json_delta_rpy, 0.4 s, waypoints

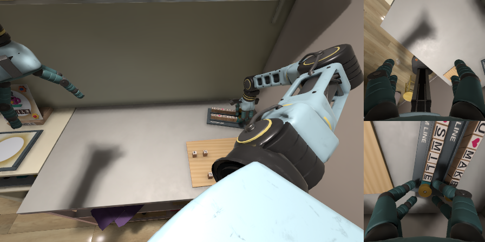R 225 -684 867, -5 -5 -100, 71 -70 0, 31, tips 18 -24 131, 19 23 131, -19 23 131, -19 -24 131. L 513 -31 1225, 0 0 -100, 0 -100 0, 112, tips 19 66 131, 19 -66 131, -19 -66 131, -19 66 131. Base. Camera 105 -61 1456, 44 -48 -76, -74 -68 0

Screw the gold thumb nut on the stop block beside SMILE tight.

{"right": {"position": {"x": -6.1, "y": -11.1, "z": 6.0}, "rotation": {"roll": -14.2, "pitch": 13.1, "yaw": 7.0}, "index": {"index_x": 0.0, "index_y": 0.1, "index_z": -0.1}, "middle": {"middle_x": 0.0, "middle_y": 0.1, "middle_z": -0.1}, "ring": {"ring_x": 0.0, "ring_y": -0.1, "ring_z": -0.1}}, "left": {"position": {"x": 0.3, "y": 0.2, "z": 0.0}, "rotation": {"roll": -0.1, "pitch": -0.1, "yaw": 0.0}}, "base": {"forward": 0.0, "left": -0.4, "turn_left": 0.1}}
